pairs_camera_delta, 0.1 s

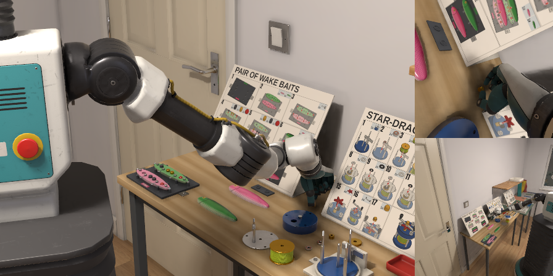R 288 174 1754, 18 93 31, 34 -36 87, 7, tips 18 31 106, 18 63 108, 6 43 74, -10 40 66, -22 39 60. Base. Camera 837, -2 -93 -38

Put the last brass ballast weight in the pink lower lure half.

position x=+0 y=+4 z=+2 rotation rx=+0.0 ry=+0.0 rz=+0.0 grip=+1 thumb thumb_x=+0 thumb_y=+0 thumb_z=+0 index index_x=+0 index_y=+0 index_z=+0 middle middle_x=+0 middle_y=+0 middle_z=+0 ring ring_x=+0 ring_y=+0 ring_z=+0 little little_x=+0 little_y=+0 little_z=+0 | base forward=+0 left=+0 turn_left=+0.0
